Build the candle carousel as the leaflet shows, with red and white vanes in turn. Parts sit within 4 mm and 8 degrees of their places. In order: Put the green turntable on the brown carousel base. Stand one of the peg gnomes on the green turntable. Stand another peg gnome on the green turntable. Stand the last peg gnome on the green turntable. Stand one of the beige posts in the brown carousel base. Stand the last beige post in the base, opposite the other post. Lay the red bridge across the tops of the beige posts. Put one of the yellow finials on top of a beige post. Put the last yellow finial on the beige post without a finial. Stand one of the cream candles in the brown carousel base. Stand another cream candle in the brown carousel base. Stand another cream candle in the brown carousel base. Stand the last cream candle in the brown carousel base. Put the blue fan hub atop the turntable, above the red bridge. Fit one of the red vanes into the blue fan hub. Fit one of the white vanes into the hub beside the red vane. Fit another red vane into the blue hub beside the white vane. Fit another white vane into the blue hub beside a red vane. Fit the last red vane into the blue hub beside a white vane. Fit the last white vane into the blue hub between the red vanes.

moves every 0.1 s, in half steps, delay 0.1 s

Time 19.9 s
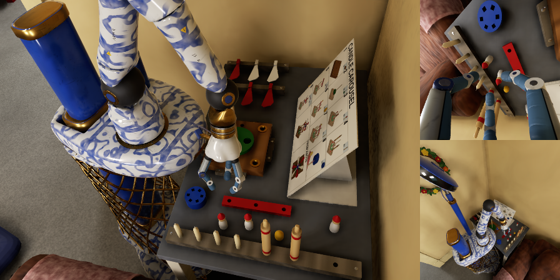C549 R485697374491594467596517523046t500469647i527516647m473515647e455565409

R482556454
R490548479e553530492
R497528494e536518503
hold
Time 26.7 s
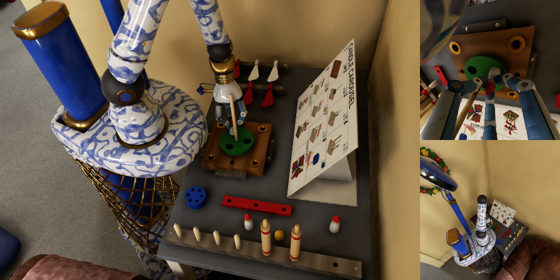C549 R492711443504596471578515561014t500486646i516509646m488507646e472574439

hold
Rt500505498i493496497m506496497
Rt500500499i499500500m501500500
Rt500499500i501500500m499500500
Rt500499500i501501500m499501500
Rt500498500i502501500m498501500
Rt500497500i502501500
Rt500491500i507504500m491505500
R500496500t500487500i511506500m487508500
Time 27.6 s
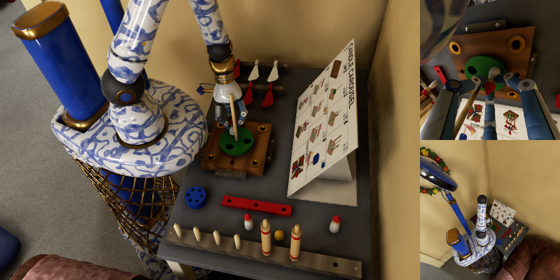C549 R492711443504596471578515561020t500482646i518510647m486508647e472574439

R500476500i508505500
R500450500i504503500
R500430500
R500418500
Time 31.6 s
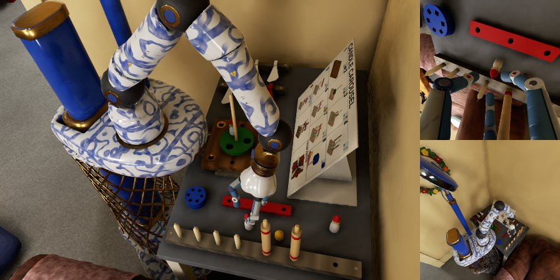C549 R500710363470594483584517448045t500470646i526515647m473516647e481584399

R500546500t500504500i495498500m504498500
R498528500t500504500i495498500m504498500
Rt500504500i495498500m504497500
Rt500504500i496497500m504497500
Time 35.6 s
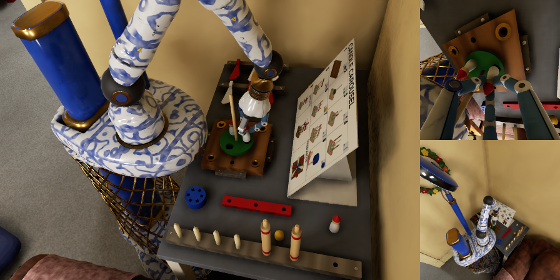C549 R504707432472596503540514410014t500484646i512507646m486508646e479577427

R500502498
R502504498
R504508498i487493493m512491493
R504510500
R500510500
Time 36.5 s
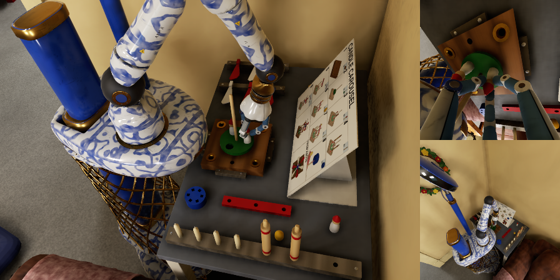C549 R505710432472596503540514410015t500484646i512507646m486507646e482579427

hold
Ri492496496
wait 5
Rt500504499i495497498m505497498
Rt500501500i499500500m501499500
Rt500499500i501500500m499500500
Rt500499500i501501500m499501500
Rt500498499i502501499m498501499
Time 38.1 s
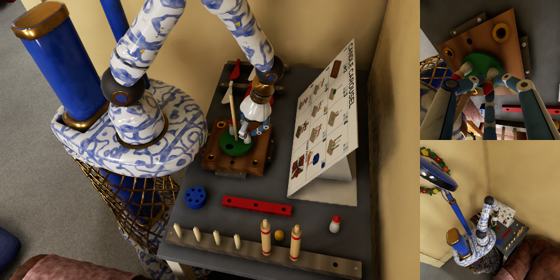C549 R505711432472596503540514410024t500478646i516509646m483509646e482580427

R500450500i507504500m494504500
R503442494
R509448485
R526458458499500492500
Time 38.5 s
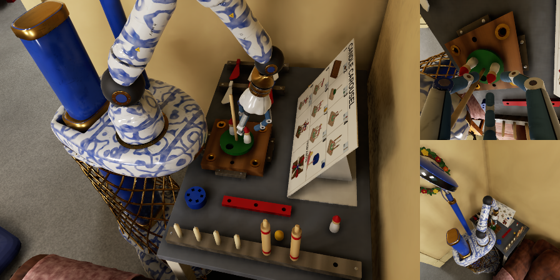C549 R505702432473596503540514410045t500469646i526515646m474515646e476575427

R542468429497500484500
R552480410498500480500
R556492404498500476500
R556498402498500474500
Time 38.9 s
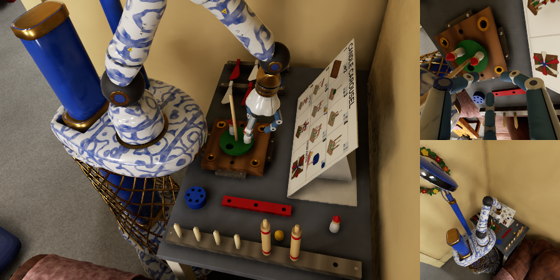C549 R513695419482598502541510409045t500469646i527515646m474515646e472572422

R554500406496500476500
R547504422497500484500
R537508441499500490500
R521506466
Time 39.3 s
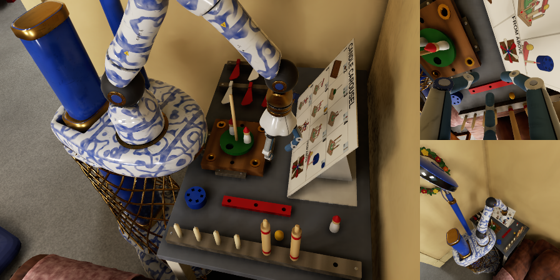C549 R524695400497600501542502409045t500469646i527515646m474515646e473573414

R505502488498500498500
R500498500
hold
hold
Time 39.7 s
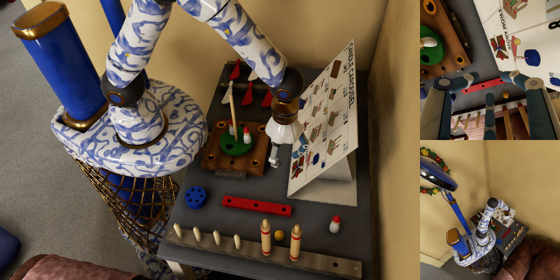C549 R527696396499600500542500409045t500469646i527515646m474515646e474574412

B495504500
B488510500
B480517500
B474522500
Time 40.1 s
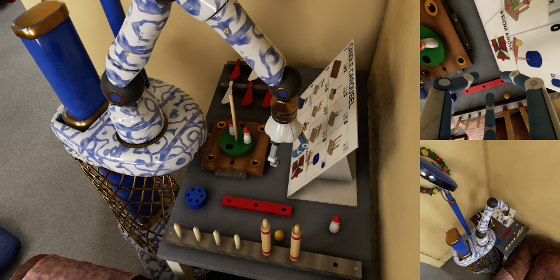C549 R526696398499600500542501409045t500469646i527515646m474515646e473574415

B471524500
B471524500
B476520500
B483515500
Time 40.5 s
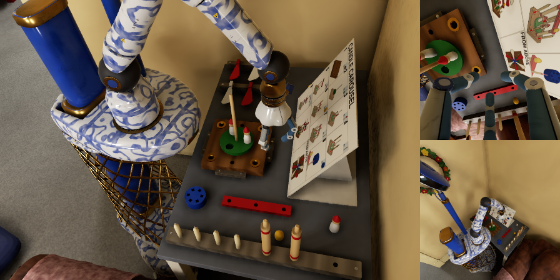C549 R521696413500600500542500409045t500469646i527515646m474515646e468574429

B491508500
hold
hold
hold
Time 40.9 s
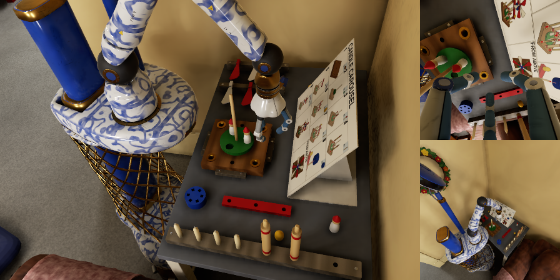C549 R519696419500600500542500409045t500469646i527515646m474515646e466574435

hold
R508500473498494500500
R517502441496486498500
R523504414492470495500
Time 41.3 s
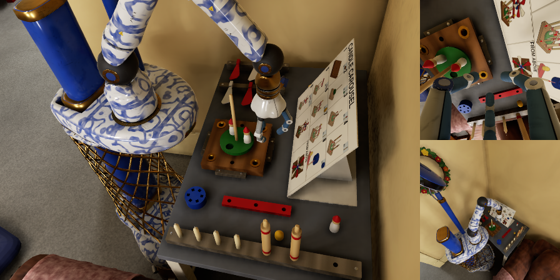C549 R520696417500600499544500410045t500469646i527515646m474515646e467575434

R526504402489452491500
R531502394487442487500
R533502392487438485500
R537502393487438485500
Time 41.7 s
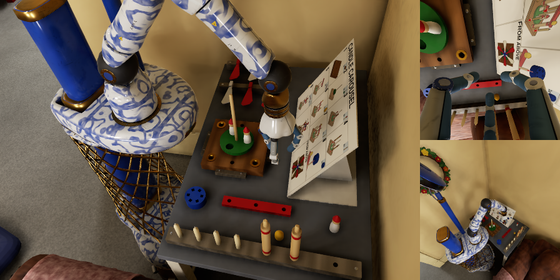C549 R526697397506600494568491427045t500469646i527515646m474515646e469578425

R539502395489440483500
R543502397492440481500
R549504400494440481500
R560510409496442480500
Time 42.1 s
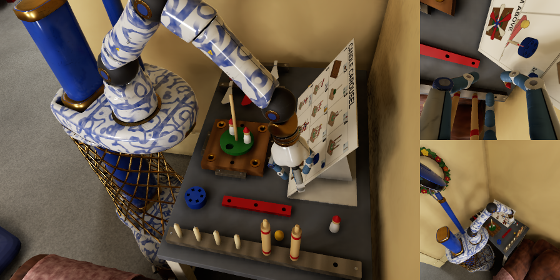C549 R534697375521597492591478464045t500469646i527515646m474515646e466584409

R573520422498446482500
R579532448499466488500
R578542475499486492500
R555544495498496496500
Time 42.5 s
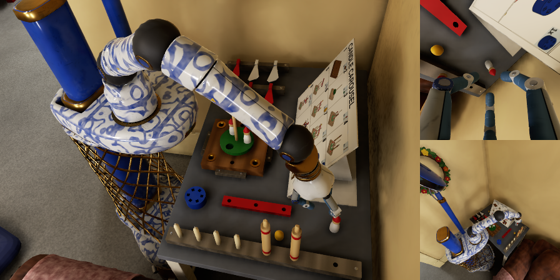C549 R549701358533595500595467498045t500469646i527515646m474515646e467600391

R526542502
R508526503
hold
hold
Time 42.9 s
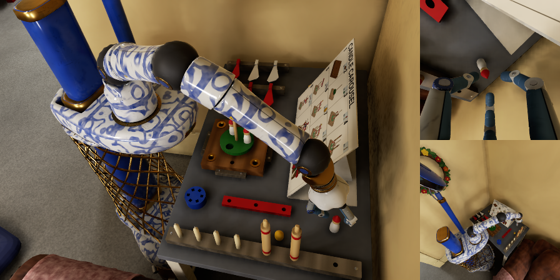C549 R556709357534594500594466500045t500469646i527515646m474515646e472609390

hold
hold
R500522500t500504500i496498500m503498500
R500544498502500500500
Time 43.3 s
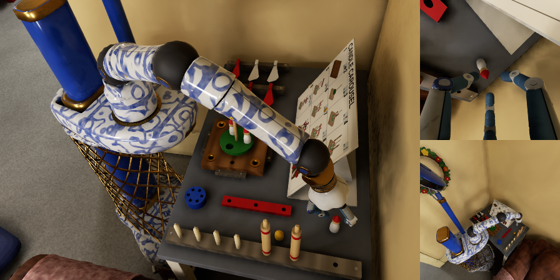C549 R556709357534594500594466500045t500469646i527515646m474515646e472609390

R500554498t500504500m503498500
R500544498t500504500i496498500m503498500
R498526502t500504500i496498500m503498500
Rt500504500m503498500
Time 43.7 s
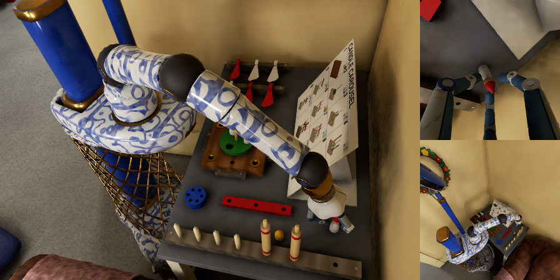C549 R556719357534594501594466500035t500475646i522512646m477513646e474615388

R500500500t500504500i496498500m504498500
Rt500504500i496498500
Rt500504500m504498500
Rt500504500i496498500m504498500
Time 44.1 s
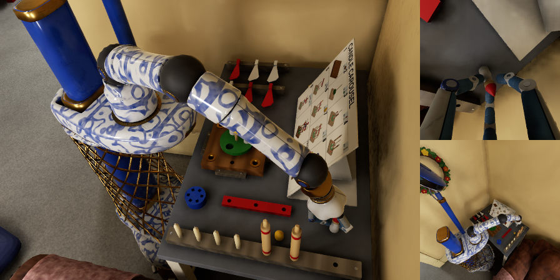C549 R556720357534594501594466500026t500480646i518510646m481511646e474616388

Rt500504500i496498500
Rt500504500m504498500
Rt500504500i496498500m504498500
R500498500t500499500i499500500m500501500
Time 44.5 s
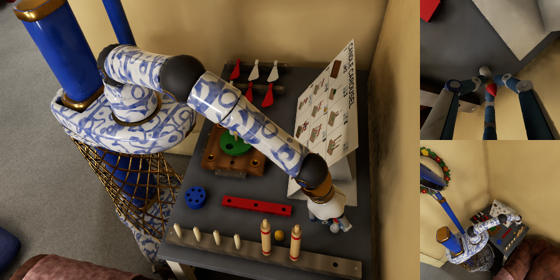C549 R556720357534594500594466500018t500484646i515509647m484509647e474616388

R500492500t500503498i495497497m505497497
R500484500t500507496i490494494m510494494
R500474500t500511495i487492492m513492493
R500470500
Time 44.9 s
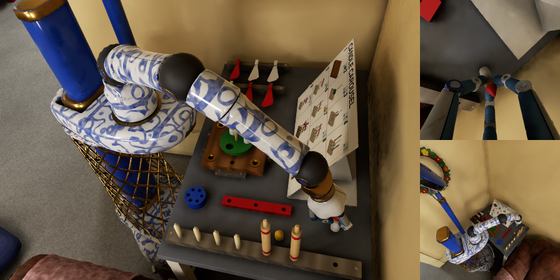C549 R556717357534594500594466500015t500485646i513507646m485508646e474615388

R500480500i488494494
hold
hold
hold
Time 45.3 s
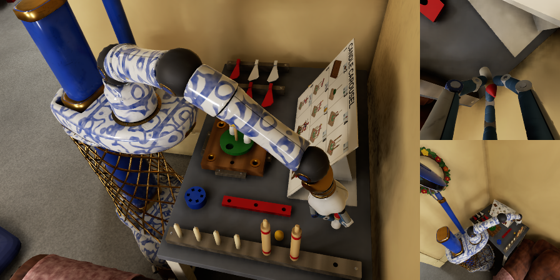C549 R556714357534594500594466500015t500485646i513507645m486508646e473613389

R471494508500494500500
R444490517500488500500
R421484531500476500500
R414486547500464500500
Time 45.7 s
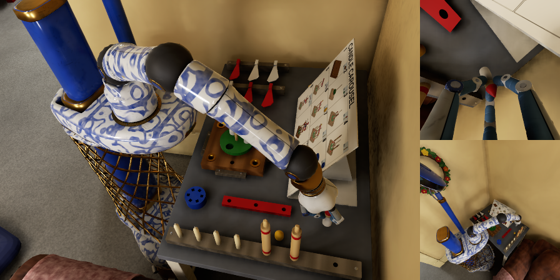C549 R549713360534594502594466506015t500485646i513508645m486508646e469608388

R416486563500456502500
R423488576502454502500
R431490584502454502500
R432490587502454502500
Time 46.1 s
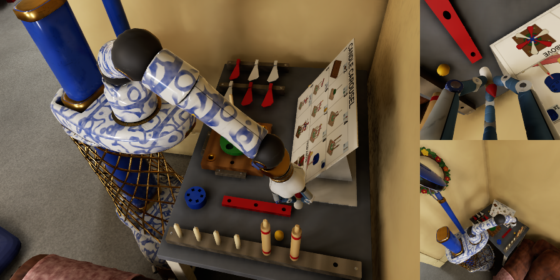C549 R532710374532594512588466534015t500485646i513508645m486508646e456597386

R434490589502454502500
R434490589502454502500
R434490587502454502500
R435488585502454502500
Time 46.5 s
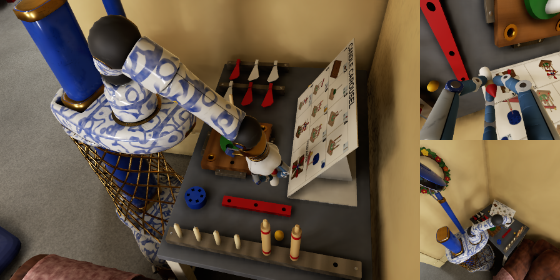C549 R518708392526594521573467560015t500485646i513508645m486508646e448590387

R432488587500454502500
R430488586500456502500
R430490586502468500500
R431490582502482500500
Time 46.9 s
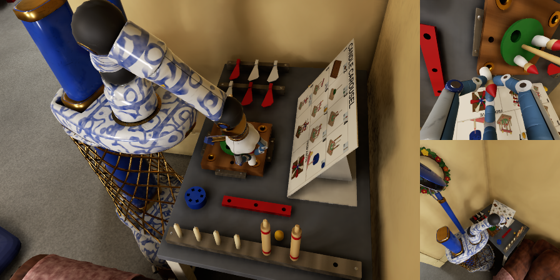C549 R503706410518595527551468580015t500485646i513508645m486508646e442584391

R433494579502492502500
R442500571
R460508549
R478514526
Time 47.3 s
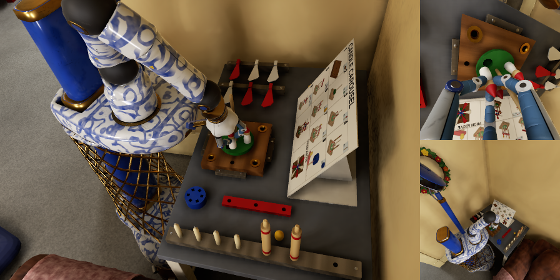C549 R490706426516595528547468582015t500485646i513508645m486508646e439577398

R491512511
hold
hold
hold
hold
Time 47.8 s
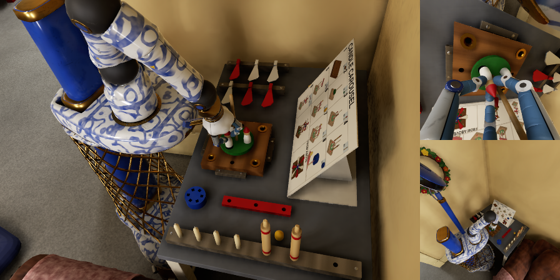C549 R488707428516595528547468582015t500485646i513508645m486508646e440577398

hold
Ri489493494m511492494
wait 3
R500502498
R500506498
R502510500
R502510500
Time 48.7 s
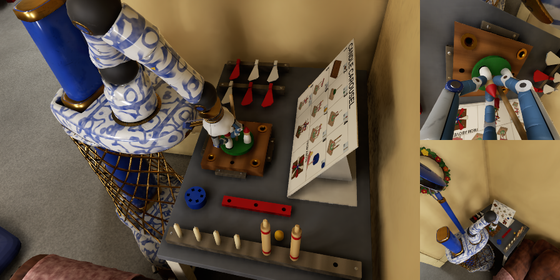C549 R488708428516595528547468582015t500485646i513507645m486508646e441578398

R500510500
R498510500
R498508500
hold
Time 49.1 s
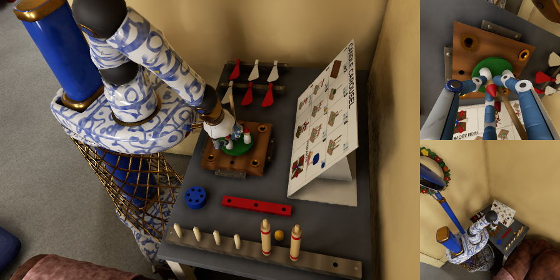C549 R489711428516595528547468582015t500485646i513507645m486508646e443579397

R500500500
hold
Rt500507497i492495496m509494496
Rt500502499i497498499m503498499
Rt500499500i501500500m499500500
Rt500499500i501501500m499501500
Rt500498500i502501500m498501500
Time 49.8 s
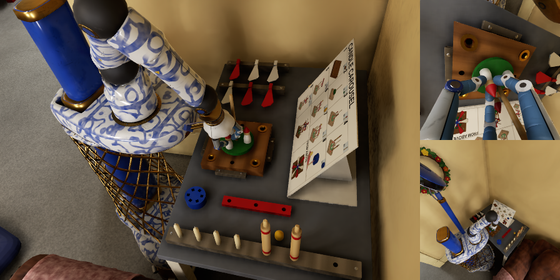C549 R488711428516595528547468582017t500484646i514508646m484509646e443579397

Rt500498500i502501500
Rt500494500i505503500m495503500
Rt500488500i510506500m490506500
R500494500t500485500i513508500m488507500
R500474500
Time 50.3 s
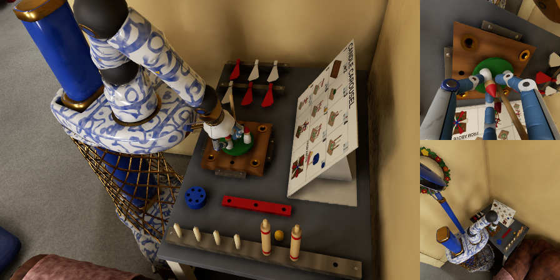C549 R489711428516595528547468582029t500477646i519511646m480511646e443579397

R500454500
R500448496
R503452486i501501501
R512458459
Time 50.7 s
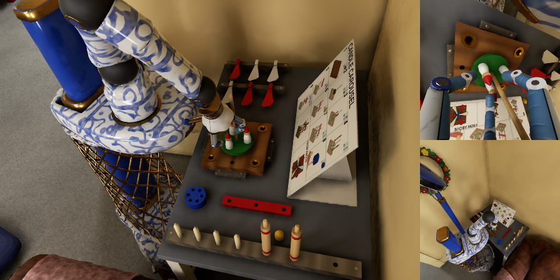C549 R488703428516595528547468582051t500466646i529517646m471517646e436575400

R518462431
R524466410500506500500
R527468398496512502500
R527468396492522505500
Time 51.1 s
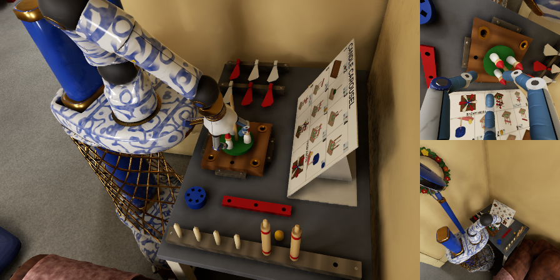C549 R492695415516595528548468581052t500466646i529517647m471517646e428574399

R527470398487532509500
R527468396485538511500
R527468396487538511500
R525468398487538511500
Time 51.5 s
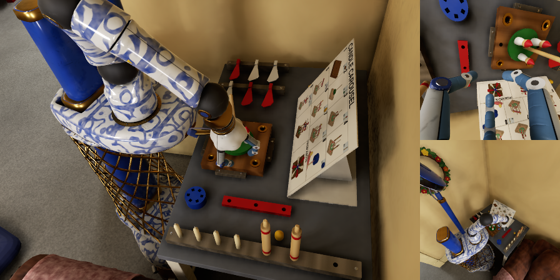C549 R497688393515597518566477572052t500466646i529517647m471517646e429574400

R525470396487538511500
R527470398489538513500
R527470394491538513500
R529472394491538513500
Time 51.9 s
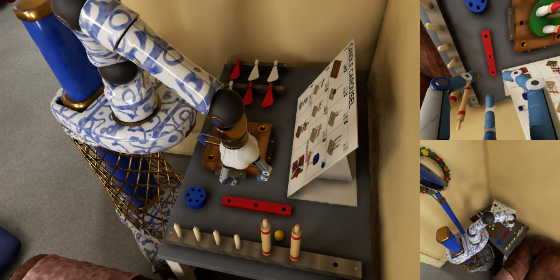C549 R502682371510599507584488552052t500466646i529517647m471517646e435576398

R527476396491536513500e545542466
R526482406493528511500e541546463
R521492421495518508500
R512506451496510504500
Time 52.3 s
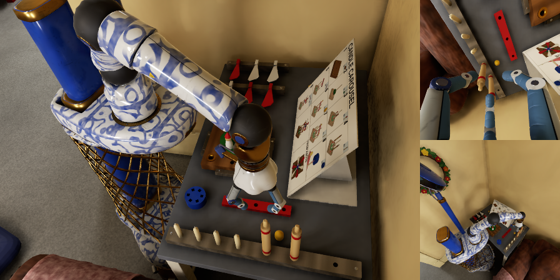C549 R508676349502600501595498530052t500466646i529517647m471517646e444584391

R506520476
R503516492498500500500
hold
hold
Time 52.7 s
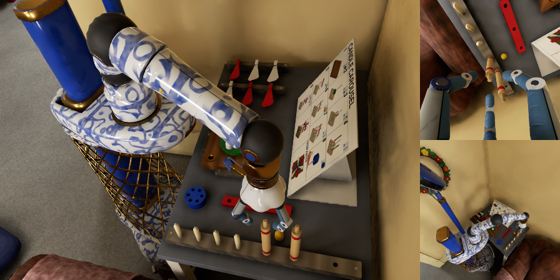C549 R509679342500600500596500526052t500466646i529517647m471517646e447589388

R500500502
hold
hold
hold
R500528498t500504501i495497500m504498501
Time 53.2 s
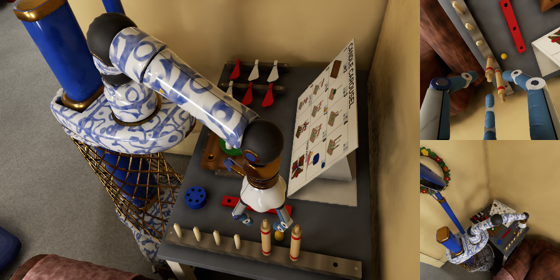C549 R509679342500600500596500526052t500466646i529517647m471517646e447589388

R502556496
R504568498t500504500m504498500
R504560500t500506500i495497500m505497500
R500536500500500500500t500506500i495497500m505497500
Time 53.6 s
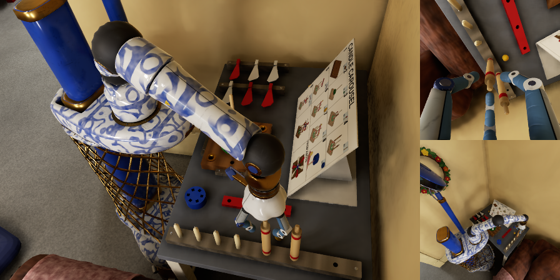C549 R510688342500600500596500526044t500470647i525515647m474515647e449593385

R500512500t500505500i495497500
Rt500506500i495497500m505497500
Rt500506500i495497500m505497500
Rt500505500i495497500m505497500
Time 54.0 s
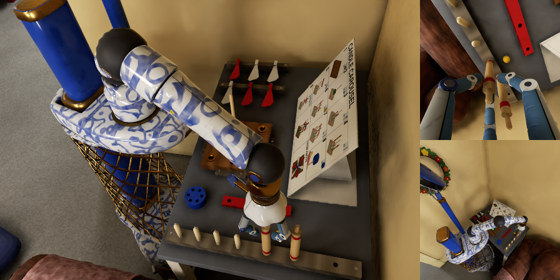C549 R510693342500600500596500526031t500476647i520512647m479512647e450595384

Rt500506500i495497500m505497500
Rt500506500i495497500m505497500
Rt500506500i495497500m505497500
Rt500503498i495497497m505497497
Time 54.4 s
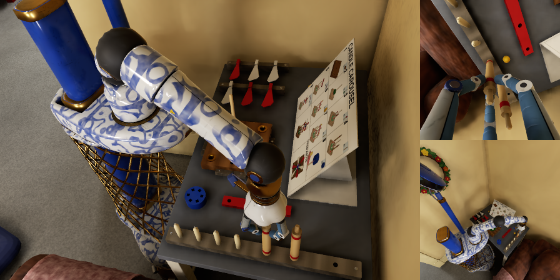C549 R510693342500600500596500526019t500483647i515509647m484509647e450595384

R500498500t500509495i488492493m512493493
R500492500t500515491i481488487m519489487
R500480500t500517491i479488486m521489487
R500470500
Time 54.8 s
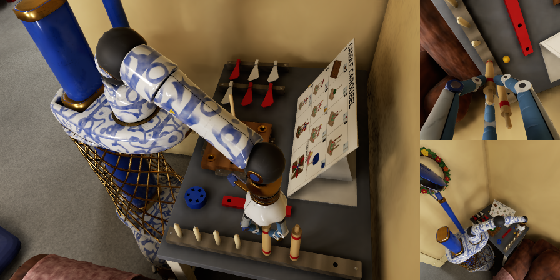C549 R510692342500600500596500526016t500484646i514508647m485508646e450595385

R500466500t500515492m520489488
R500476500
R498490500
hold
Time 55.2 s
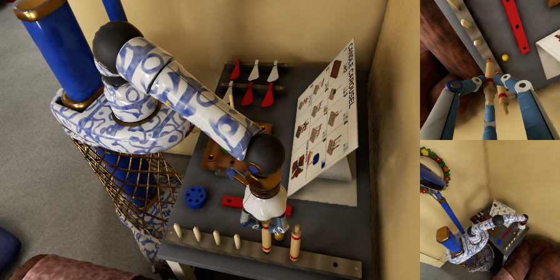C549 R510687342500600500596500526015t500485646i513508646m486508646e449592386

hold
R499496530
R497492564
R496486594
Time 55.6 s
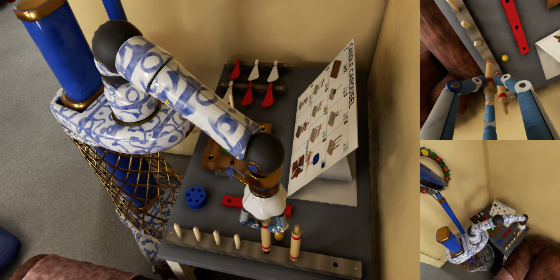C549 R510686344500600500596500526015t500485646i513508646m486508646e449591387

R497482608
R502482613
R508480615e492460549
R512480613e494466548
